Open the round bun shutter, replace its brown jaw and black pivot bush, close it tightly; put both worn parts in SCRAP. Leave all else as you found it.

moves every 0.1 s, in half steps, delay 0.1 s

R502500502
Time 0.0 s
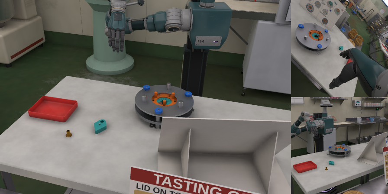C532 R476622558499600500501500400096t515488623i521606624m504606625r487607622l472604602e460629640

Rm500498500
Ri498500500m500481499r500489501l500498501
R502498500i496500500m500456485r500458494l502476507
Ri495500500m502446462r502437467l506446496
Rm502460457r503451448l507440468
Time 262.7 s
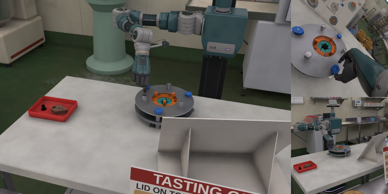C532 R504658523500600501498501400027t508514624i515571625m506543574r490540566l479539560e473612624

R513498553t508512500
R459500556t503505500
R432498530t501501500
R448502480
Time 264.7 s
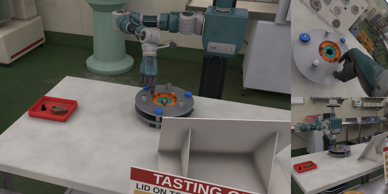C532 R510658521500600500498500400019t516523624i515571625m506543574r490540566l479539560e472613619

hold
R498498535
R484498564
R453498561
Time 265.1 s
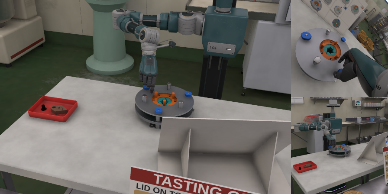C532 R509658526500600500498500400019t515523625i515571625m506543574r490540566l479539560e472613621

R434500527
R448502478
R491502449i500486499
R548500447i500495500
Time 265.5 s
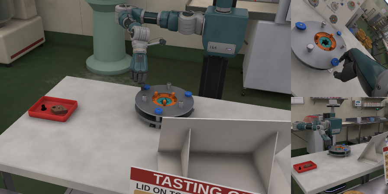C532 R499658528500600500499500400020t515523625i515573626m506543574r490540566l479539560e475610632

R575498473i500499500
R556496519i500501500
R511498553t508511500
R456500554t503504500
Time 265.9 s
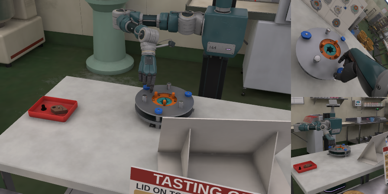C532 R509658526500600500499500400021t514521625i515571625m506543574r490540566l479539560e472613622

R432500530t501501500
R448502480t499499500
R493502448i499487499
R548500447i500495499
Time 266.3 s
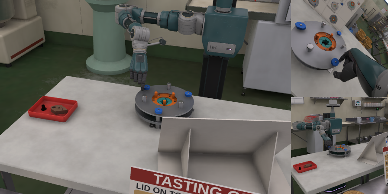C532 R499658528500600500499500400020t516523625i515573626m506543574r490540566l479539560e475609632

R575498473i500499500
R554496521
R511498553t508512499i500501500
R457500556t503505499
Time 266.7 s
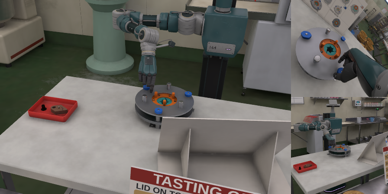C532 R509658526500600500499500400022t514520625i515571625m506543574r490540566l479539560e472613622

R434500529t500501500
R448502480
R491502449i499487499
R546500448
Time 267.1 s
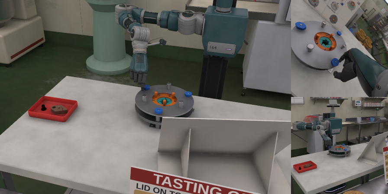C532 R499658528500600500499500400020t515523625i515573625m506543574r490540566l479539560e475609632

R575498473i500499500
R556496521
R513498553t508511499
R458500554
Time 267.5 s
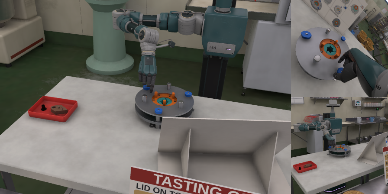C532 R509658524500600500499500400023t513519625i515571625m506543574r490540566l479539560e472613622

R432500530t501501500
R448502482t499499500
R492502451i499487499
R548500447i500495499
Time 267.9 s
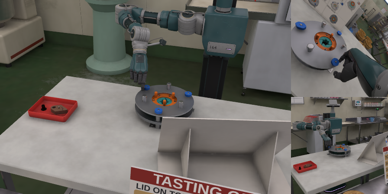C532 R500658528500600500499500400020t515523624i515573625m506543574r490540566l479539560e475609632

R572498472i500499500
R554496521i500501500
R513496553t508512500
R459498556t503505500
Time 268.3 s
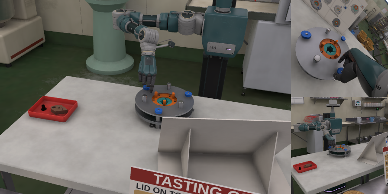C532 R509658526499600500499500400021t514520624i515571625m506543574r490540566l479539560e472613622

R432500530t501501500e514482558
R446502481t499499500
R491502449i499487499
R548500447
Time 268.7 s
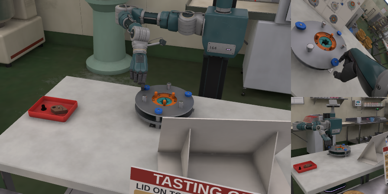C532 R499658529500600500499500400021t516523624i515575625m506543574r490540566l479539560e475610632

R575500473i500499500
R556498521
R513498553t508512500
R456498554t503505500
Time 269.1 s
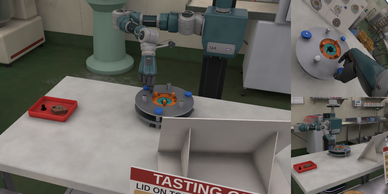C532 R509658526500600500499500400021t514520624i515571625m506543574r490540566l479539560e472613622

R432498530t500501500
R446502483t499499500
R492502451i499487499
R548500447i500495500
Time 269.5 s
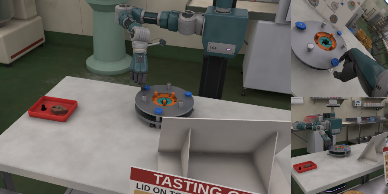C532 R499658528500600500499500400020t515523624i515573625m506543574r490540566l479539560e475610632

R576498467i500499500e485518438
R563498487i500501500e492506465
Rt508512500
R506500499t503507499
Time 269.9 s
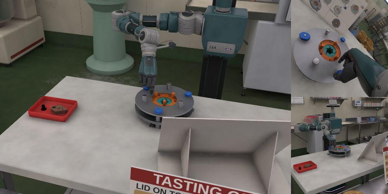C532 R510658522500600500498500400022t514520625i515571625m506543574r490540566l479539560e472614619

Rt500502500
Rt499499500
hold
R499498518
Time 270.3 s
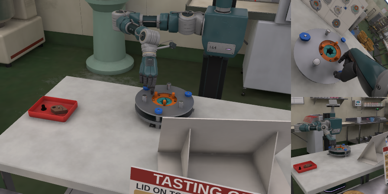C532 R510658522500600500498500400019t515523624i515571625m506543574r490540566l479539560e472614619

R492498550
R470498562
R439498545
R440502502
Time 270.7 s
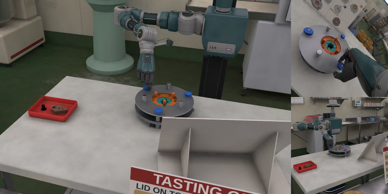C532 R507658530500600499499499400023t515522624i516577626m506543574r490540566l479539560e474611629

R465504461i499488499
R521502446i500489499
R566498456i500497500
R568496497i499501500
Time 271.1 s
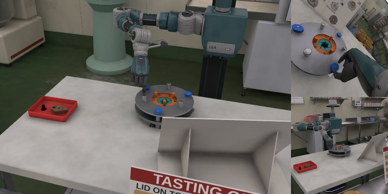C532 R502659524500600501498501400023t511518625i515570625m506543574r490540566l479539560e473612626

R537496540t508509500i500502500
R483498558t506510499
R439500545t501502500
R440500504
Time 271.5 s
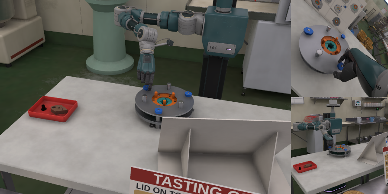C532 R507658529499600500499500400019t516523624i515572625m506543574r490540566l479539560e474610629

R461502460i498490499
R505502457i498488499
R532500486i499497500
R533496515i499500500
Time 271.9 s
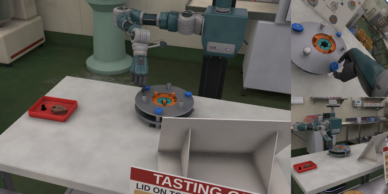C532 R501659525500600500498500400019t515522625i515570625m506543574r490540566l479539560e473611627

R521496515i500501500
Ri500501500
R502502500
hold
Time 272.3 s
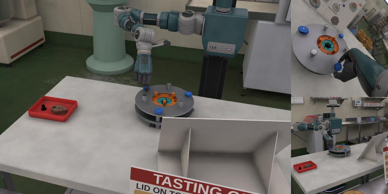C532 R504658527500600500498500400020t515522625i515571625m506543574r490540566l479539560e474611627

R502498502500512500500t500498500i500502500
R500498500500536500500
R502500498500540500500i500501500
R502500498500524502500
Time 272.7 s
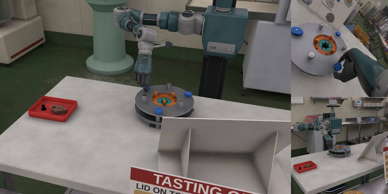C532 R504659527500600500483500401022t515521625i515573625m506543574r490540566l479539560e473611626

hold
hold
hold
Rt500506500i500495500
hold
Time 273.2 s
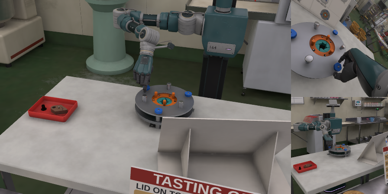C532 R504659527499600500477500403022t515521625i515573626m506543574r490540566l479539560e473612624

Rt500506500i500494500
Rt500500499i500494500
Rt500506499i500494499
Rt502520494i503481494m500501498r500500498l500500498
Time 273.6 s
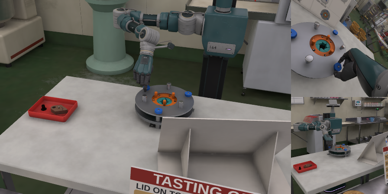C532 R504659527499600500477500403017t515524625i515568626m506543574r490540566l479539560e473612624

Rt503533489i505471488m500500497r500500497
Rt504536485i506468485m500500497l501500497
R504498501500516500500t503533487i505470487m500500497r500500497
R506498501500546500500t503529490i504473490m500500497r500500497l501501497
R504498499500568500500t504524493i504478493m500500497r500500497
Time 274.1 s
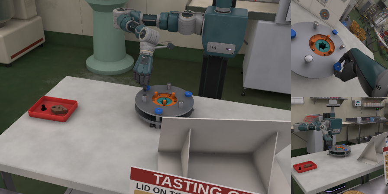C532 R503659527499600500473500404013t514526624i515566625m506543570r490540563l479539557e473612624

R502500500500578500500t507527491i505475490m500500497r500500497l500500498e494518428
R500498500500562500500t509531489i505472488m500500497r500500497l500500498
R502498502500534502500t512534487i503469486m500500497l500500498
R502498502t515535486i501469486m500500497r499501498l500501498
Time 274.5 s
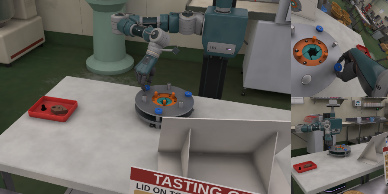C532 R504659526500600500435500424012t508527624i519565625m506544567r491540559l479540554e472616612

Ri499469485m500501498
Rt517535486m500501498l500501499
Rt510519495i502483494m500501500
Rt500501500i501500500m500499501r501500501l500499501
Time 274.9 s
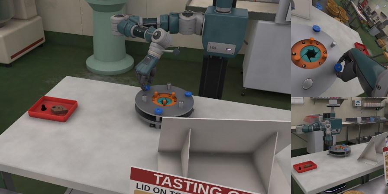C532 R504659526500600500429500429012t507527624i517565625m506544563r490541557l479541552e472616610

R502496502t500499500i501501500
Rt500499500i501501500
R502490502t501499500i501501500
R502480502t501498500i501502500
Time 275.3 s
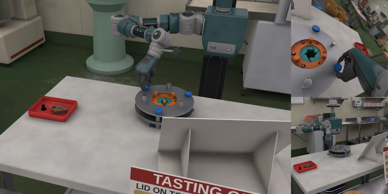C532 R504658526500600500429500430015t506525624i519567625m506544564r491541558l478540553e472616610

R502470502500502500500t504490500i499509500m500500504r499499502l501500502
R500460500502504500500t506486500i498515500m500500506r500498503l501499503
R486450502500510500500t506484500i497518500m500500506r499500505l500499504
R468440505500516500500t504484500i498518500m500500505l500500503
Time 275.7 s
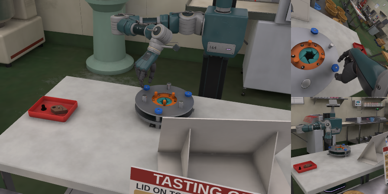C532 R503653527500600500428500431028t510516624i518576626m506543568r490540560l479539554e471615609

R447436509500520500500t502484501i498518500m500500504r500501503l500500503
R431436510500522500500t501483499i499517498r500500502
R427444510500522500500t501487499r500500502l500500502
R435456511500520502500r500500502
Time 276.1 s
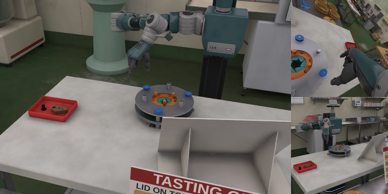C532 R493640528500600500419500441062t514495625i516601625m506543574r490540564l479539558e471613611

R447468509500516502500
R455476508500510502500t500499500
R468482505
R487490504500502500500
